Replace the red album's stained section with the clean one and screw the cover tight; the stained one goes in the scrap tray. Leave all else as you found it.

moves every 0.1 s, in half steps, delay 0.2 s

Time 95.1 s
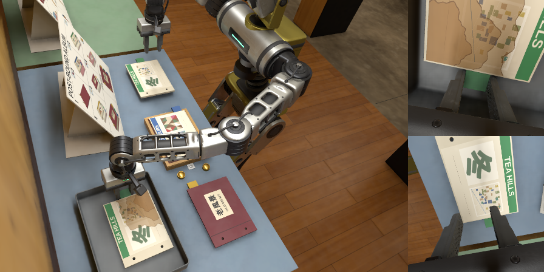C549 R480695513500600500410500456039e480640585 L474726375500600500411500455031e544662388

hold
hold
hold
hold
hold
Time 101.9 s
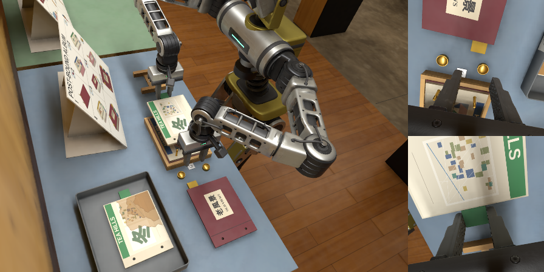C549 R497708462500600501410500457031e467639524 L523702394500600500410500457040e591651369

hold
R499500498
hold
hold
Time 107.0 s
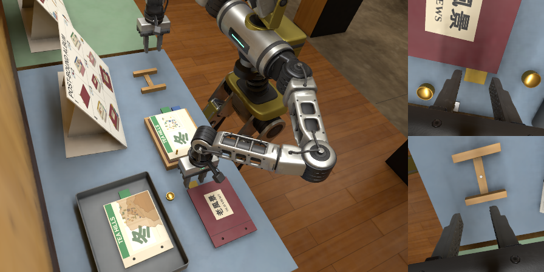C549 R480695513500600500410500457039e480642585 L526725388500600500410500457040e594657370

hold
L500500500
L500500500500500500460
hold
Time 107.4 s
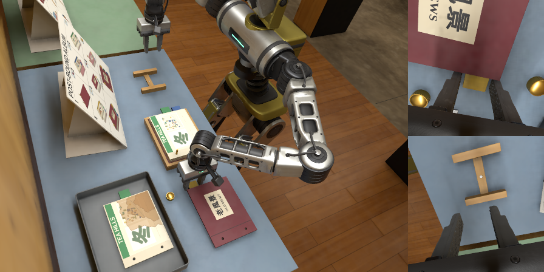C549 R480695513500600500410500457039e480642585 L526728388500600500410500456040e594658370

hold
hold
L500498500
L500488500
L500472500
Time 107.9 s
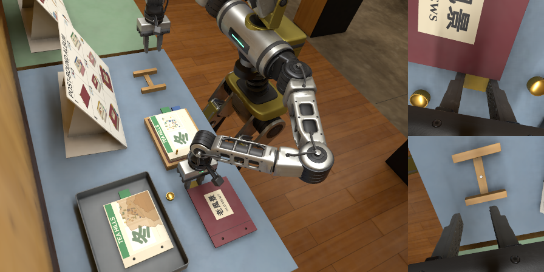C549 R480695513500600500410500457039e480642585 L526728388500600500410500456031e594658370

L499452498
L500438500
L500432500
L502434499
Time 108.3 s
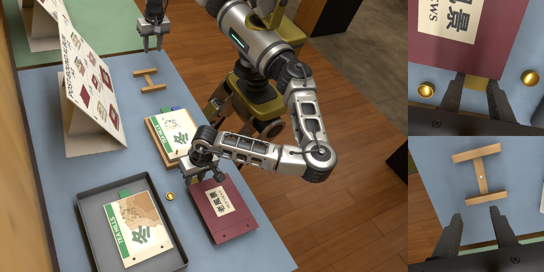C549 R480695513500600500410500457039e480642585 L525717388499600501410500456031e595656369

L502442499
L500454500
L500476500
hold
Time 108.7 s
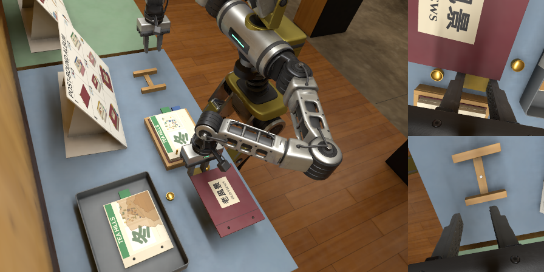C549 R480695513500600500410500457039e480642585 L526705388499600501410500456031e596652369

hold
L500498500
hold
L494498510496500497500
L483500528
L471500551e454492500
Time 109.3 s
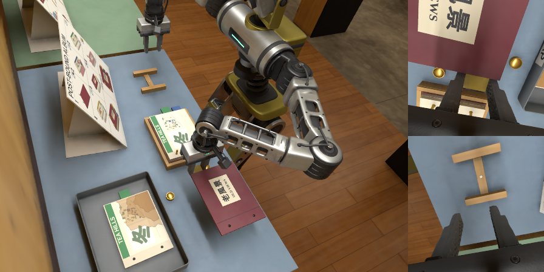C549 R480695513500600500410500457039e480642585 L525705388499600501410500456031e595652369

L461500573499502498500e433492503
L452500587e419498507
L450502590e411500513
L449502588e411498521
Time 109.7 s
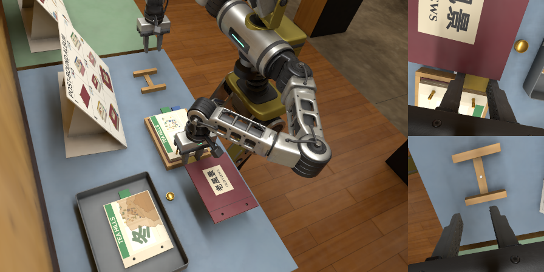C549 R480695513500600500410500457039e480642585 L518705401500600500410500456031e581651370

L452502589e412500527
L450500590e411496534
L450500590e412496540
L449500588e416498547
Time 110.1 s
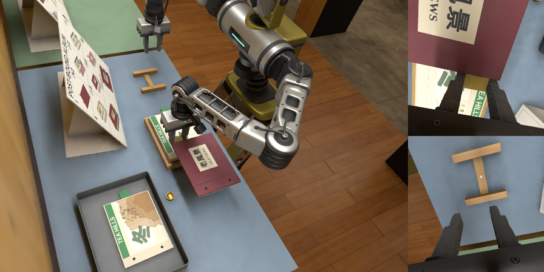C549 R480695513500600500410500457039e480642585 L507706420500600500410500456031e561651376

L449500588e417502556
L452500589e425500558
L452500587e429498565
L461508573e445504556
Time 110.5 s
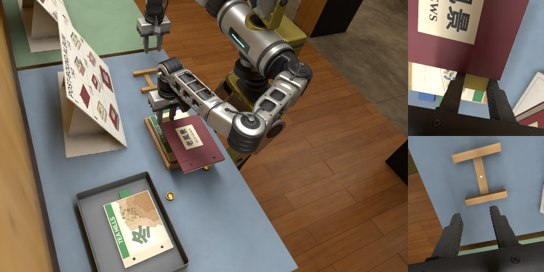C549 R480695513500600500410500457039e480642585 L495707442500600500410500456031e543651389

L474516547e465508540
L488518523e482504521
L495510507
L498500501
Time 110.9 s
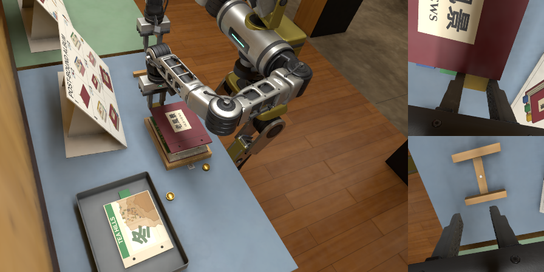C549 R480695513500600500410500457039e480642585 L489709454500600500410500456031e534653398

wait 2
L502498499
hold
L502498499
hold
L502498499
